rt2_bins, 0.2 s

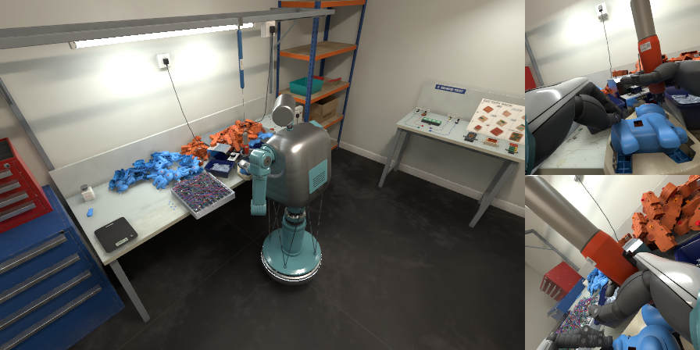R 520 22 136, -1 100 -1, 100 1 1, 14, tips 25 4 123, 19 35 106, 6 31 74. L 453 55 86, 62 -35 -70, -78 -37 -51, 0, tips 14 -44 123, 22 -50 126, 4 -49 125. Base. Camera -718 1027 1110, 57 -57 -59, -71 -70 -1

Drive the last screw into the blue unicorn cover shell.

0 127 127 139 128 128 128 215 128 128 128 128 128 128 128 128 128 128 128 128 128 128 128 255 128 128 128 128 128 128 128 128 128 128 128 128
